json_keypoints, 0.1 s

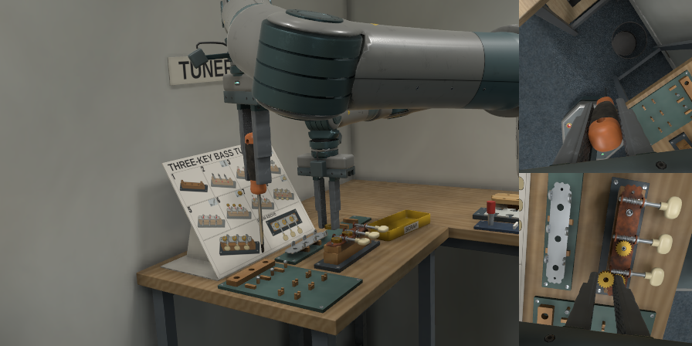R 545 -67 96, -1 -1 -100, -99 14 1, 23. L 503 350 299, -1 0 -100, 80 -59 0, 33. Base. Camera 67 1153 475, 47 -86 -19, -88 -46 -6
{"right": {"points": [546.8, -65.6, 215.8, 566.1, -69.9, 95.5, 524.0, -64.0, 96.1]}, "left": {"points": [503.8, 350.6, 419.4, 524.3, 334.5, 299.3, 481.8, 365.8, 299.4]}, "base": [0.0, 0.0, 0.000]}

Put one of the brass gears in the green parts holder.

{"right": {"points": [571.2, 2.2, 205.8, 580.6, 0.2, 85.8, 560.8, 3.0, 85.8]}, "left": {"points": [503.4, 350.7, 419.8, 520.0, 337.4, 299.7, 485.5, 362.8, 299.8]}, "base": [0.1, -0.2, 0.000]}
